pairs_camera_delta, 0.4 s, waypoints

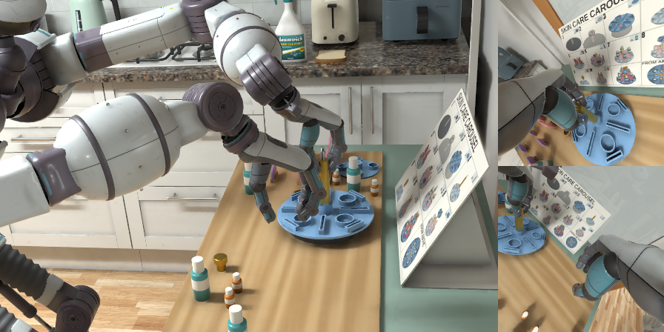R 67 80 1247, 7 90 43, 99 -13 10, 38, tips 21 29 153, 34 87 155, 9 87 155. L 163 -3 1525, 8 89 44, -86 29 -43, 15, tips 22 -40 152, 33 -75 154, 9 -77 154. Base. Camera 821, -8 -90 -42

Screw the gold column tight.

R: position x=+1 y=-1 z=+1 rotation rx=-0.1 ry=+0.0 rz=+0.0 thumb thumb_x=+0 thumb_y=+0 thumb_z=+0 index index_x=+0 index_y=+0 index_z=+0 | L: position x=+1 y=-4 z=+1 rotation rx=+3.3 ry=+41.8 rz=+20.3 grip=-15 thumb thumb_x=+2 thumb_y=-25 thumb_z=-9 index index_x=-1 index_y=+10 index_z=-3 middle middle_x=-1 middle_y=+12 middle_z=-5 | base forward=+0 left=+0 turn_left=+0.0
